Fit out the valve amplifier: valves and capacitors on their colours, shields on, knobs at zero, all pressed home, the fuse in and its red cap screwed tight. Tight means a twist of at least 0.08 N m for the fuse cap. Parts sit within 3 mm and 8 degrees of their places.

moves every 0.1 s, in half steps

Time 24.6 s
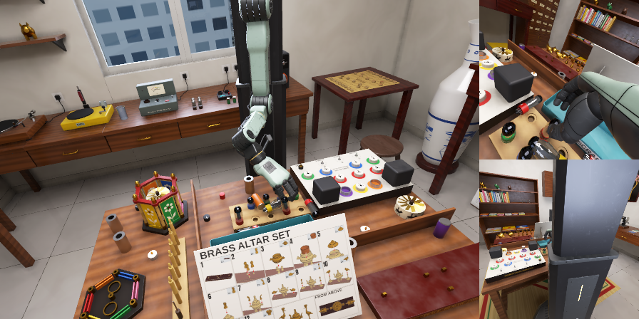C534 R528676437525597504557489418042t519526649i531586650m508586650r487548579e514627538

R504500495490472524500
R505500497492472523500
R504500498493472522500
R504500498495474521500
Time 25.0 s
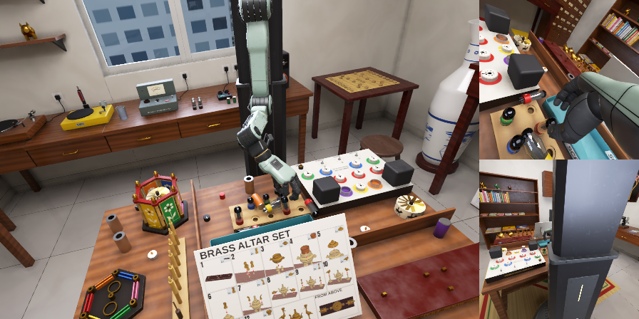C534 R528675437507600501575496433042t519526649i531586650m508586650r487548579e514627535

R503500496495482516500
R503502496498488510500
R501502497500494504500
hold
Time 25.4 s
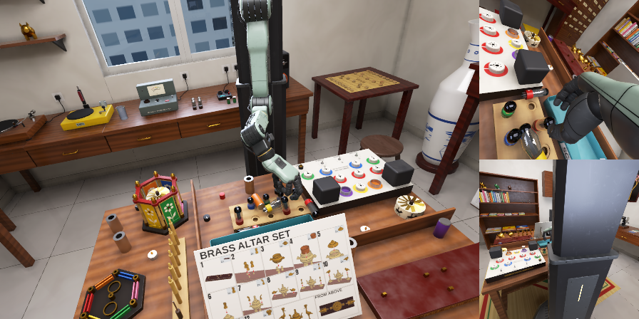C534 R528675437500600500580500440042t519526649i531586650m508586650r487548579e514627533

hold
R495508498502512492500t500502500i500497500m500499500
R490512498503524485500i500498500
R488514499504526482500t501508499i499495499m500497499r500500499
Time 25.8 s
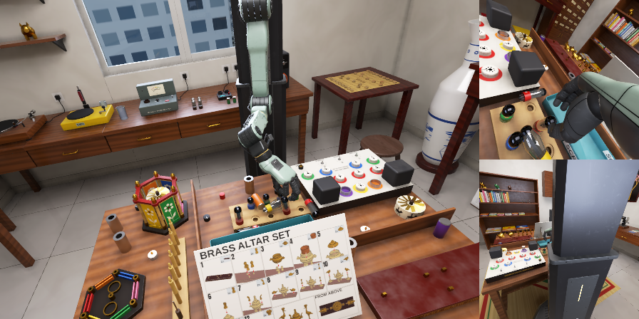C534 R527676437507600501572496431039t519527649i531584650m508586650r487548579e514627535

R488516499504524482500t500502500i500499500m500498500r500500501
R493532499503516489500t501505499i500497499m500498499r500500499
R496548497t500498500i500501500m500499500r500500501
R499546498i500501500
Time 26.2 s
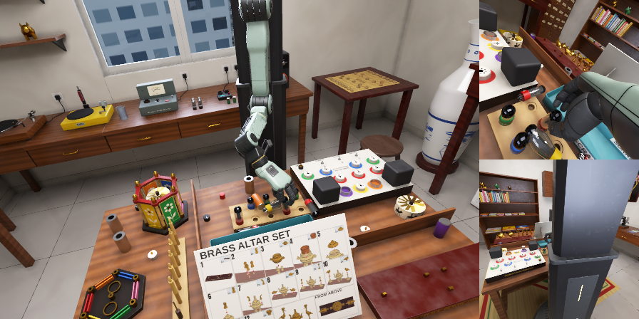C534 R526683437515599503565492424033t520531648i531582650m508583649r487548579e514627537

R501532497m500500501
R501516497
hold
hold
hold
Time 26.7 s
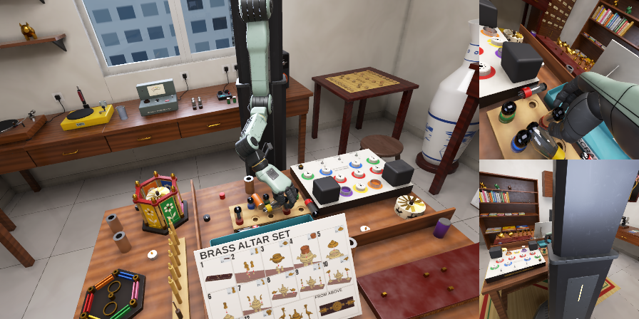C534 R526686437514599502565492424035t520529648i531583650m508583650r487548580e514627537

Ri500499500m500498500
R499504498t500504500i500495500m500495500
hold
Ri500495500m500495500
Rt500503500i500495500m500495500
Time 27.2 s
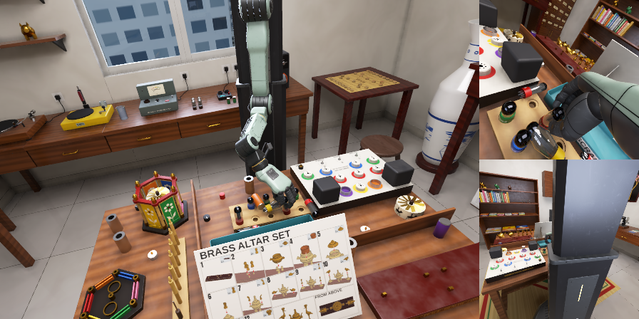C534 R526686437514599502565492424027t520532648i531579650m508578650r487548580e514627537

Rt500499501i500495500m500495500
Rt500499500i500499500m500499500
Rt501514496i499495498m499495497r500500498
Rt503529491i498489496m499490495r500500496
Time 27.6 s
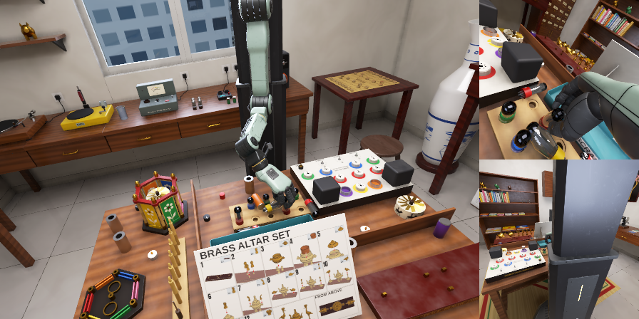C534 R526686437514599502565492424025t520532648i531576650m508576650r487548580e514627537

Rt504537486i498483494m499484493
R501500497m499484493r500500496
R501484497t504535487i497481494m499482493r500500497
R501464497t504534487m499482492r500500497
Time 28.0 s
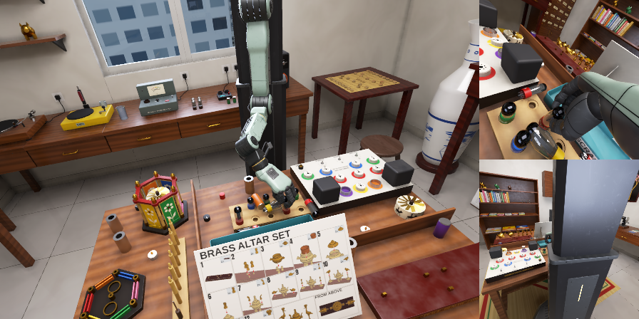C534 R526684437514599502565492424021t520536648i532576650m507575649r487548575e514627537

R502434499i496481493r500500497
R505412502500502500500r500501497
R524414512501506502500
R548426522504510503500r500501497
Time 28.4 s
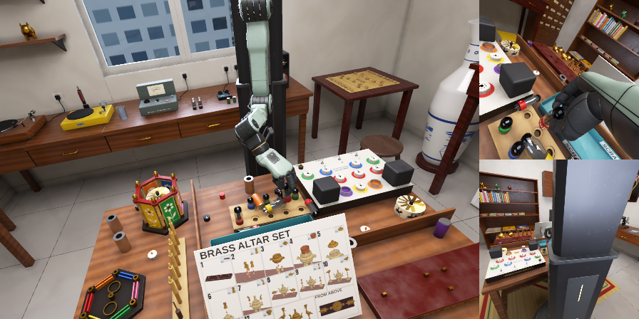C534 R529667438514599501563492423021t520536648i531576650m507575650r487549571e514627539

R565438533505516504500
R575448539502518504500
R575458539500518504500m500483492r500501498
R568464534502516504500
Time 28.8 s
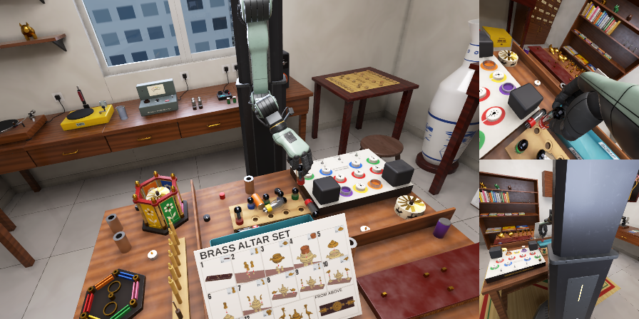C534 R544654447509600501552496415021t520536648i531576650m507575650r487550569e514627548

R564472532501514502500
R563486530501514502500r500501499
R562496531501516502500
R560502532501516502500
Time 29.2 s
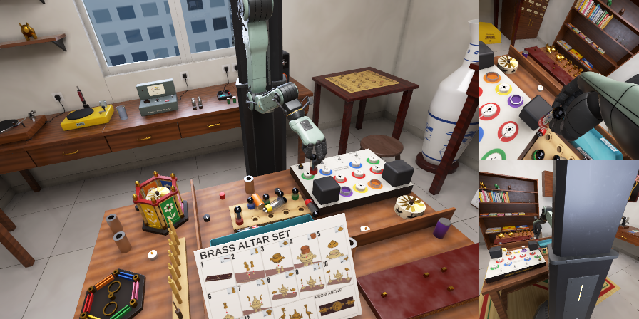C534 R558649455507600501542498409021t520535648i531576650m508575650r487551567e510626552

R561506529501514502500
R558510528501512502500
R558514528502514504500
R561524529502514504500
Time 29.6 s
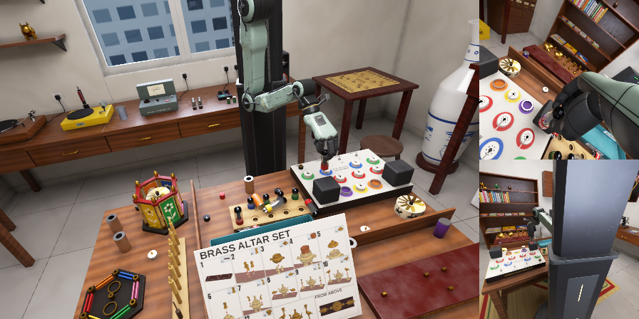C534 R571651462504600500531499405021t520535648i531576650m508575650r487551567e506626550

R564536532501514502500
R565548533501516502500
R568560534500516504500
R561558529499514503500
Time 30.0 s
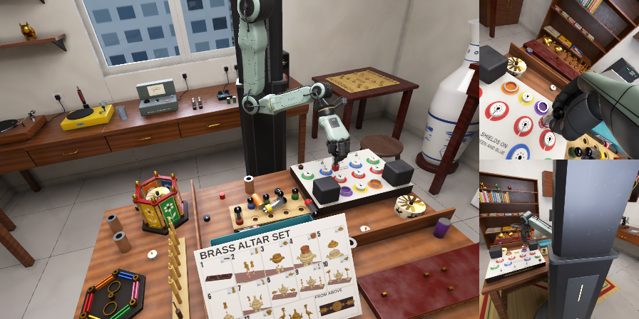C534 R586661470501600500520500402021t520535648i531576650m508575650r487551567e507627544

R543546520501510502500
R524530510
R506514503502502499500
hold
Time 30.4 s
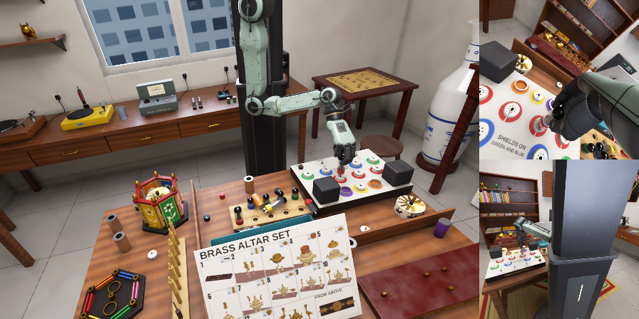C534 R592667473500600500514500401021t520535648i531576650m508575650r487551567e509627542

R499502498
hold
R501504497500502500500
R500506496497504499500
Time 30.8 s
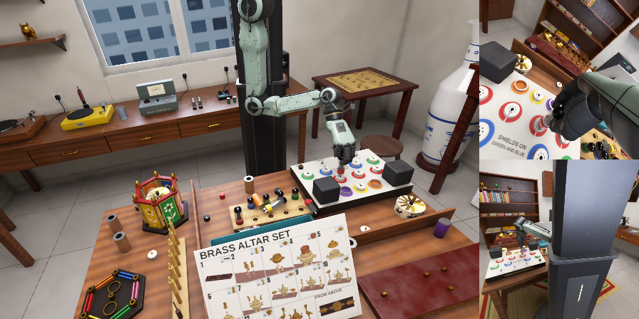C534 R592668473500600500514500401021t520535648i531576650m508575650r487551567e509627542

R500510496497506499500
R500514496
R500518496
R500520496
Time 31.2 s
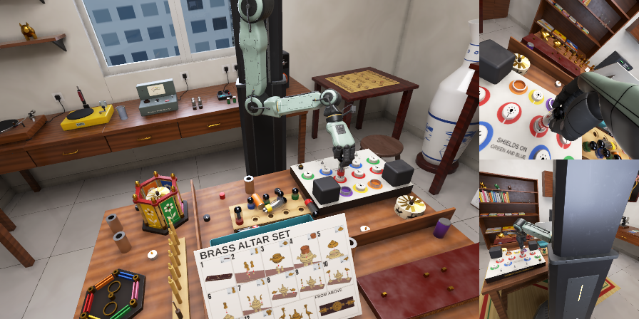C534 R592670472501600499511498401021t520535648i531576650m508575650r487551567e509627542

R500516496
R500512496
hold
hold
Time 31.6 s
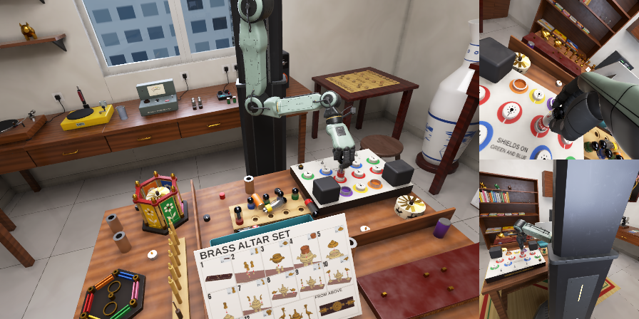C534 R592671472501600499511499401021t520535648i531576650m508575650r487551567e509627542

R500520500
R498532501
R496538502
R497536499
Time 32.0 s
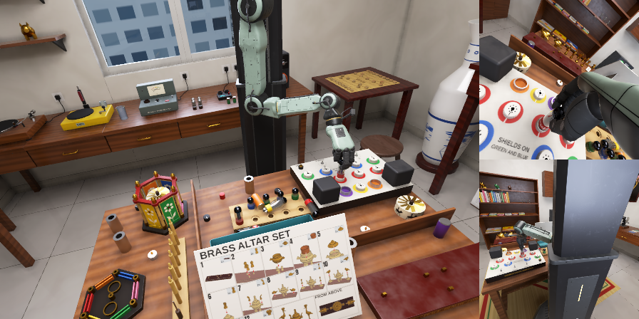C534 R592673472501600498511498401021t519535648i530575650m508575649r487551567e509627542

R499536498
R499534498
R499524498
R499514498
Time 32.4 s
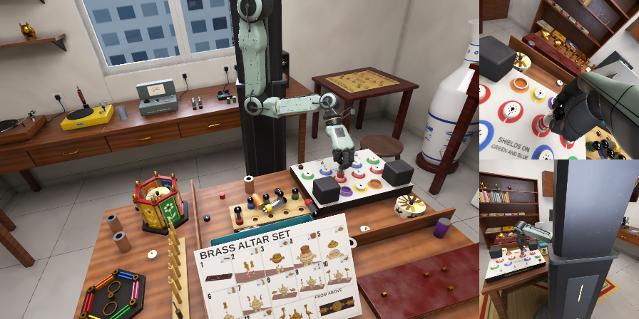C534 R592673472501600498511498401021t519535648i530575650m508575649r487551567e509627542

R499512498
hold
hold
R499510498t502518495i499491498m500491497
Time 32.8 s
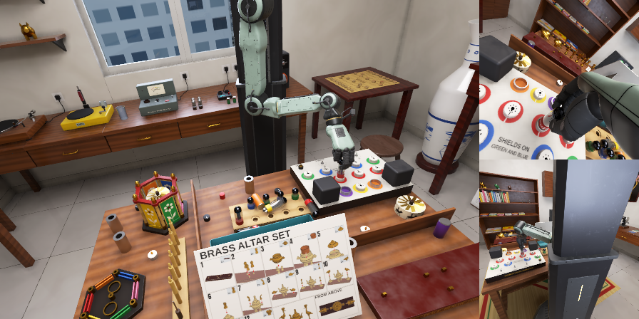C534 R592673473501600498511498401021t519535648i530575650m508575649r487551567e509627542

R499506498t500499500i500499500m500499500
R499504498i500501500m500501500
Rt500499500
R499504498i499501500m500501500
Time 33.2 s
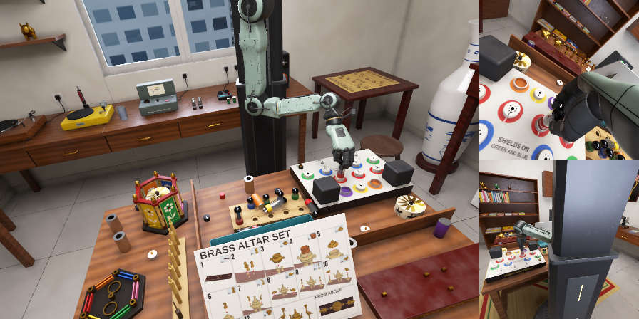C534 R592673472501600498511498401025t519532648i531577650m508576650r487551567e509627542

R499500498t500499500m500501500
R499488498t500496500i500505500m500506500r500500501
R495474496t500491500i500510499m500511500r500498506
R480460483t500491500i500512499m500513500
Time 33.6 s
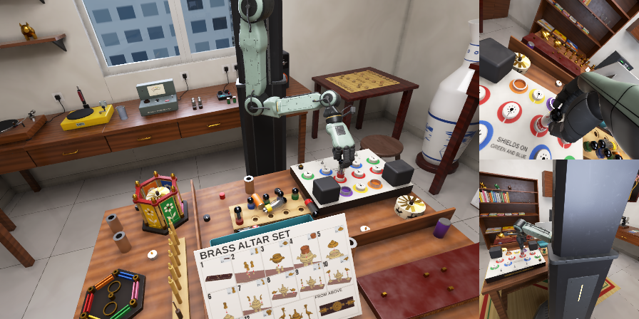C534 R592670472501600498511498401034t519529648i531582650m508582650r487551569e509627542

R463454468t500494500i500508500m500508500r500499506
R442460454r500499507
R426472442r500499506
R419480437501502502500r500499505
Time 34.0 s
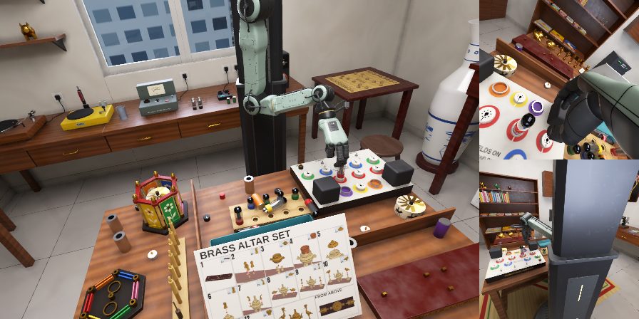C534 R580660463501600499511499401048t519523648i531590650m508590650r487549578e508627545

R418482435
R418480435
R419480437498502501500
R419480437
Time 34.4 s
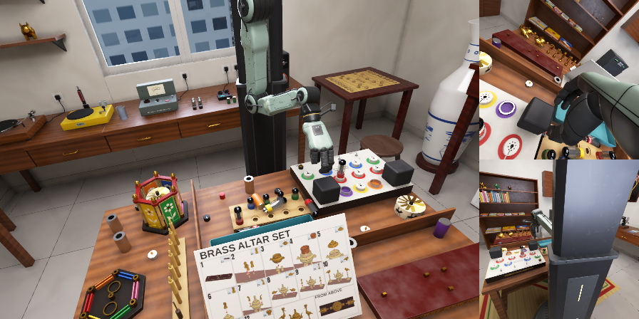C534 R561655449501600499510499401048t519523648i531590650m508590650r487548580e510627546

R418480435
R420480434
R418482435
R418480435499502503500
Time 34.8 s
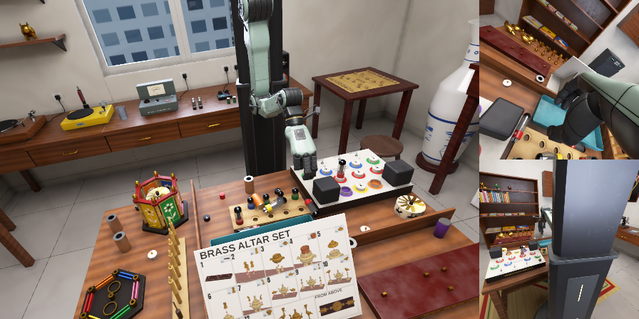C534 R543650435501600499510499401048t519523648i531590650m508590650r487548580e514627540

R419480437
R419480437
R418480435500502500500
R420480434
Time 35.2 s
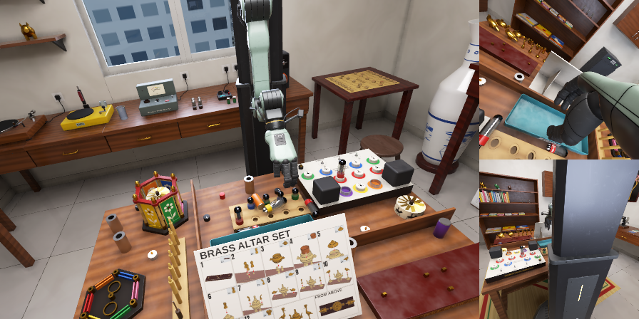C534 R524645421501600499509499400048t519523648i531590650m508590650r487548580e515627526

R419480437501502502500
R419480437
R419480437
R418480435
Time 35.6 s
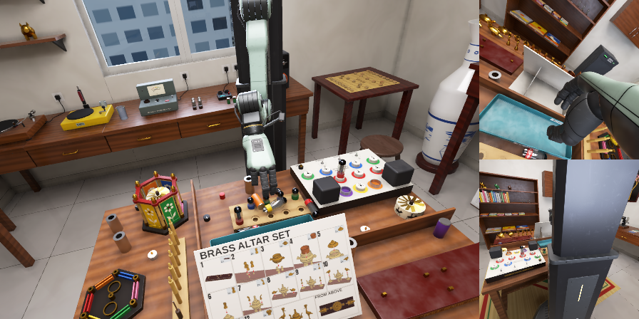C534 R506639407501600500508500400048t519523648i531590650m508590650r487548580e510623510

R418480435498502501500
R419480437
R419480437499502503500
R418480435
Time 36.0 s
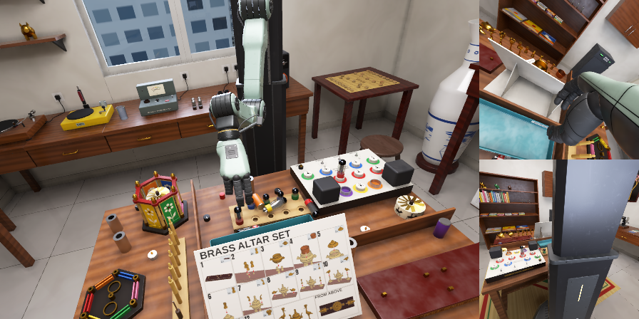C534 R488634393500600500507500400048t519523648i531590650m508590650r487548580e502617495

R418480435500502500500
R418480435
R419480437
R423480439498502501500
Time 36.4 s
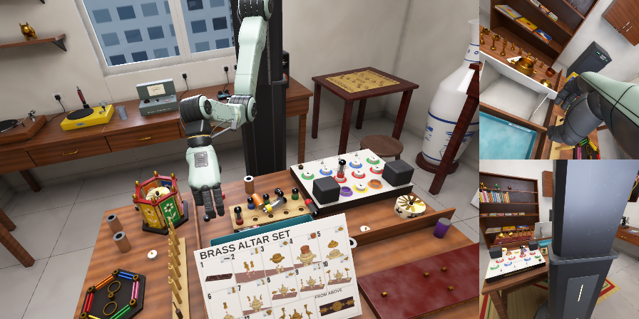C534 R470629379501600501507501400048t519523648i531590650m508590650r487548580e491606480

R427482444
R445488457
R466494470
R484500483
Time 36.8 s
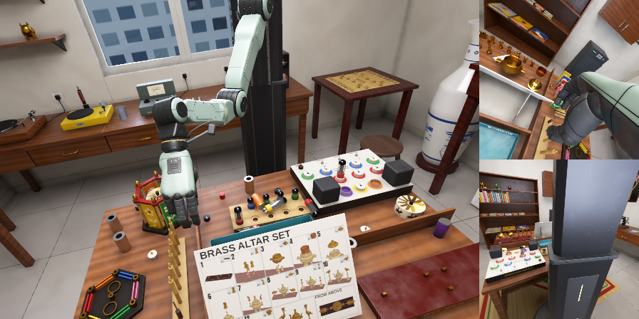C534 R457626370501600500506500400048t519523648i531590650m508590650r487548580e484596472

hold
hold
hold
hold
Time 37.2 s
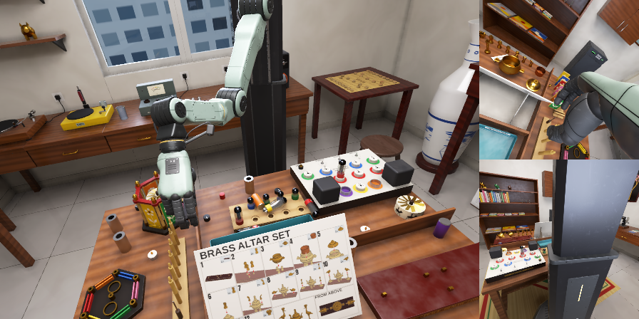C534 R457625370500600500506500400048t519523648i531590650m508590650r487548580e484596472

hold
hold
R500504496
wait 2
B500500502
B500500506
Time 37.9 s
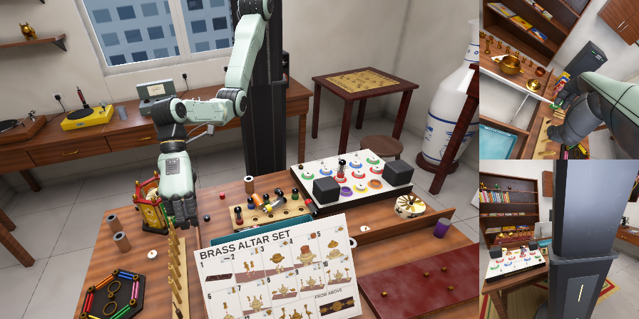C534 R457625369500600500506500400048t519523648i531590650m508590650r487548580e484596472

B500500513
B500500520
B500500526
R503504496 B500500532
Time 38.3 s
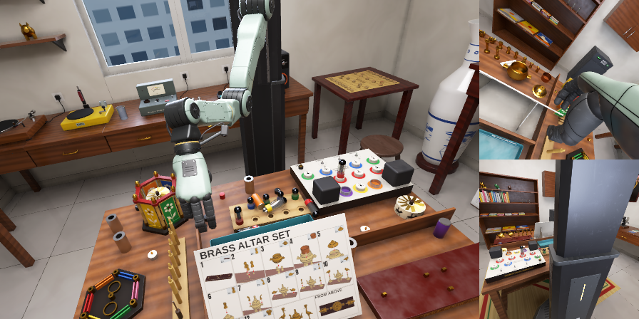C534 R470625366500600500513500401048t519523648i531590650m508590650r487548580e489596470

R503504496 B500500538
B501500543
R502504495 B501500548
B500500553
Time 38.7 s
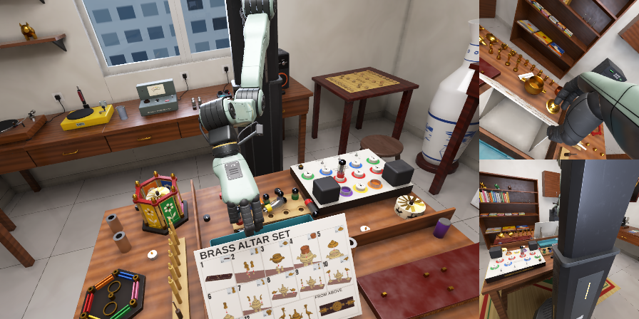C534 R498626361501600500527500404048t519523648i531590650m508590650r487548580e501596467

R503504496 B500500556
B500500559
B502500563
B503501566
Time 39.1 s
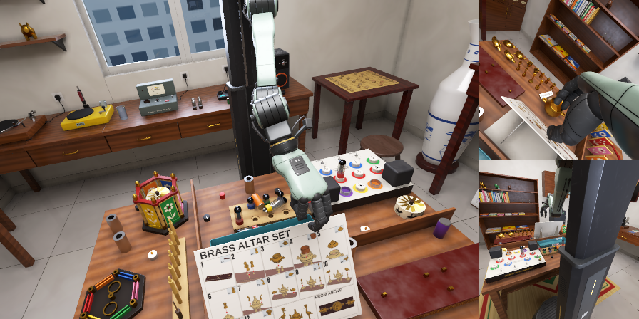C534 R535625362501600500545500410048t519523648i531590650m508590650r487548580e518596466

B501501566
B500501566
R502502499 B500501566
B500501566
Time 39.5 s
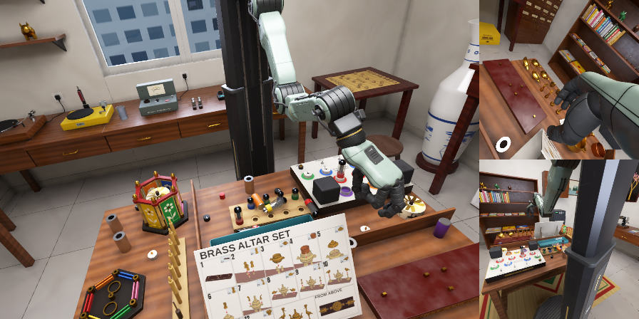C534 R576625369500600500562500422048t519523648i531590650m508590650r487548580e537596468

B499501565
B499501564
B500501561
R501504497 B501501558
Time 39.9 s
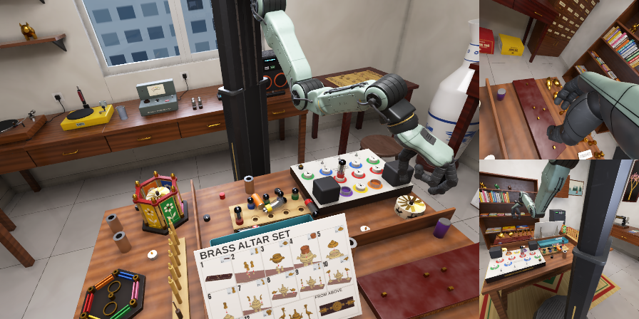C534 R608626383500600500575500433048t519523648i531590650m508590650r487548580e555596474

B500501554
B500501549
B500501545
B500501540
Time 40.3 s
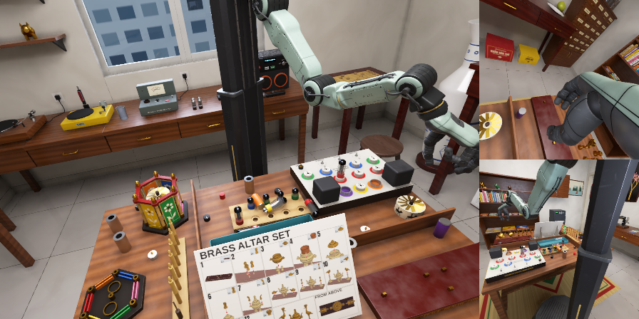C534 R637626401500600500585500447048t519523648i531590650m508590650r487548580e568596481

R500504496 B500501534
B500501528
B500501522
B500501516
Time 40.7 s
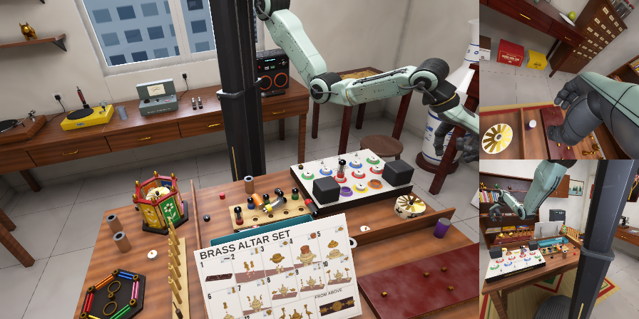C534 R649626411500600500589500454048t519523648i531590650m508590650r487548580e575596486

R500504496 B500501509
hold
hold
B500500500
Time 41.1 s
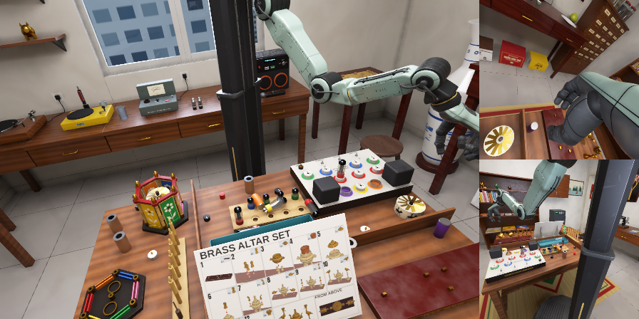C534 R650626412500600500590500455048t519523648i531590650m508590650r487548580e576596487

R502508499
R504516498e494520506
R504526498e494532506
R504536498e494542506
